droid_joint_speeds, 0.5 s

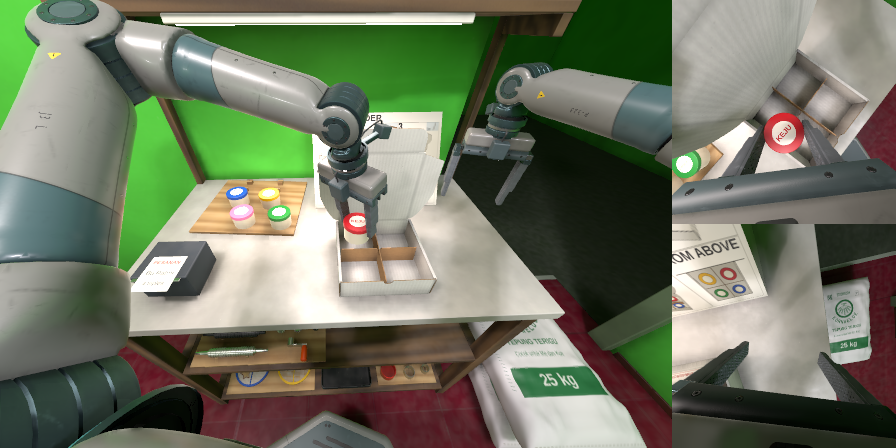R joints 105 22 -99 66 -76 93 -137, 737 -165 947, 0 0 -100, 0 -100 0, 128. L joints 122 34 -108 124 99 -69 63, 527 100 944, 23 -10 -97, -41 -91 0, 67. Torso joints 562. Base. Camera 136 26 1295, 71 23 -66, 31 -95 0

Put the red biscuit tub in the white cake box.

[0.00, 0.00, 0.00, 0.01, 0.00, 0.00, 0.01, 0.00, -0.13, -0.37, 0.03, -0.42, 0.01, 0.02, -0.04, 0.52, 0.000, 0.000, 0.000, 0.000]
